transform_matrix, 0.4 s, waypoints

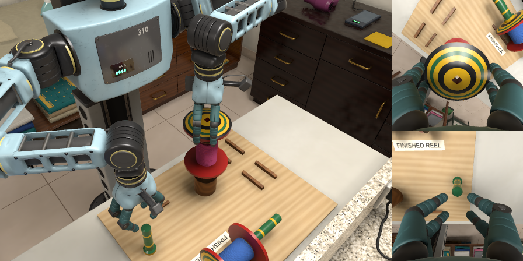R 449 -229 140, 0 0 -100, 0 -100 0, 32, tips 19 -24 131, 19 24 131, -19 24 131, -19 -24 131. L 419 0 262, 0 0 -100, 68 -73 0, 106, tips 19 60 131, 19 -62 131, -19 -61 131, -19 59 131. Base. Camera 831 -404 769, -55 49 -68, 66 75 1
right matrix: 1.000 -0.002 -0.002 0.449 -0.002 -1.000 0.000 -0.229 -0.002 0.000 -1.000 0.140; gripper: 0.032; thumb: 0.019 -0.024 0.131; index: 0.019 0.024 0.131; middle: -0.019 0.024 0.131; ring: -0.019 -0.024 0.131
left matrix: 0.734 0.679 0.005 0.419 0.679 -0.734 -0.002 0.000 0.002 0.005 -1.000 0.262; gripper: 0.106; thumb: 0.019 0.060 0.131; index: 0.019 -0.062 0.131; middle: -0.019 -0.061 0.131; ring: -0.019 0.059 0.131
base: 0.000 0.000 0.000

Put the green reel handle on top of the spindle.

right matrix: 1.000 -0.003 -0.004 0.450 -0.003 -1.000 -0.001 -0.229 -0.004 0.001 -1.000 0.097
left matrix: 0.740 0.673 0.009 0.419 0.673 -0.740 0.005 0.000 0.010 0.002 -1.000 0.251; gripper: 0.091; thumb: 0.018 0.047 0.134; index: 0.020 -0.043 0.135; middle: -0.018 -0.038 0.135; ring: -0.018 0.038 0.134
